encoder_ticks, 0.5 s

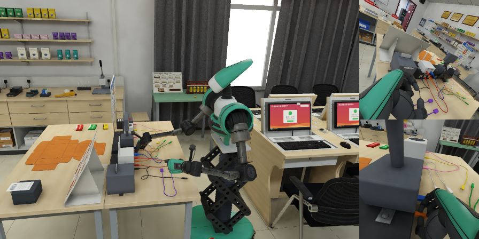R joints 41 4 -30 61 -25 -92 130, 617 -226 23, 46 -8 -88, -16 -99 1, 0, tips 12 36 105, 18 57 109, 7 45 63, -11 43 56, -22 42 50. L joints -4 32 29 107 101 -84 12, 394 288 218, -14 -91 -40, -99 15 1, 10, tips 17 -29 106, 17 -65 108, 7 -44 74, -10 -40 66, -21 -39 59. Torso joints 299. Base. Camera 587 1536 934, -16 -92 -35, -99 16 3
2512,2095,1709,2741,1762,996,3530,0,12,36,105,18,57,109,7,45,63,-11,43,56,-22,42,50,2005,2412,2383,3271,3196,1096,2188,10,17,-29,106,17,-65,108,7,-44,74,-10,-40,66,-21,-39,59,299,0,0,2048

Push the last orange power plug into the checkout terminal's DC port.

2503,2104,1714,2786,1763,969,3512,8,14,31,105,17,63,108,7,44,66,-11,42,58,-22,41,51,2005,2412,2383,3270,3196,1096,2188,10,17,-29,106,17,-64,108,7,-44,74,-10,-40,66,-21,-39,59,299,0,0,2048
